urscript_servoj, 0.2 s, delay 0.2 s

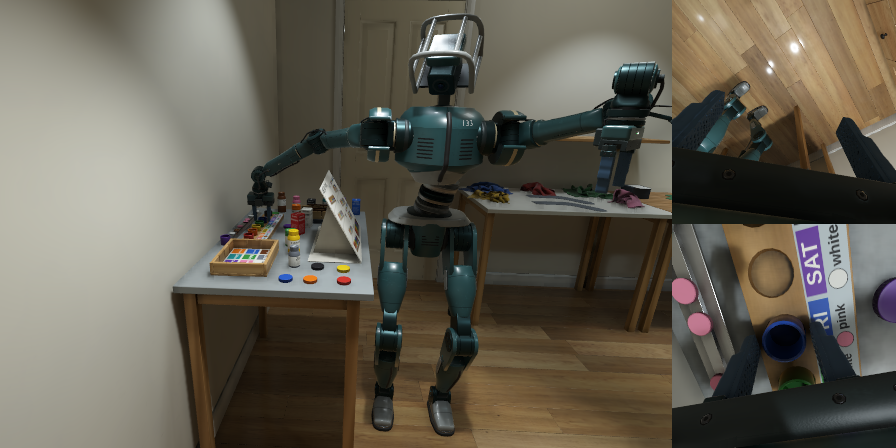R joints 98 139 -130 52 -83 59 -86, -227 -708 823, -17 -2 -99, -3 100 -1, 50. L joints 110 41 -95 75 102 -102 -100, 533 269 1161, 0 1 -100, 71 -71 0, 110. Torso joints 445. Base. Camera 1358 -257 1299, -95 -7 -29, -8 100 2
servoj([1.7115, 2.4318, -2.2662, 0.9014, -1.4511, 1.0263, -1.5073]) # right
rq_move(140) # right
servoj([1.9216, 0.7225, -1.6564, 1.3177, 1.7833, -1.7804, -1.7531]) # left
rq_move(0) # left
set_torso([0.445])
set_base([0.000, 0.000, 0.0000])

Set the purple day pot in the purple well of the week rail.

servoj([1.5854, 2.4032, -2.2004, 1.0619, -1.4669, 1.0186, -1.5230]) # right
rq_move(133) # right
set_base([0.000, 0.000, -0.0001])
